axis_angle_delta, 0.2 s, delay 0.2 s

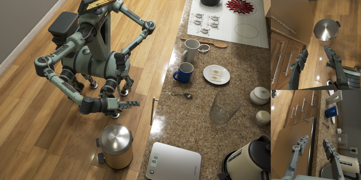R 496 -581 974, 65 55 -52, 67 -10 74, 54. L 341 -273 645, 25 -45 -86, -93 -36 -8, 60. Camera 680 -1147 1881, -17 58 -80, 96 28 0

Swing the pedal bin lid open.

right position: -1.8 -3.9 -5.4; rotation: 0.58 0.36 -0.73 17.4; gripper: 4.9
left position: 0.5 -4.9 -6.9; rotation: -0.89 -0.42 -0.16 9.1
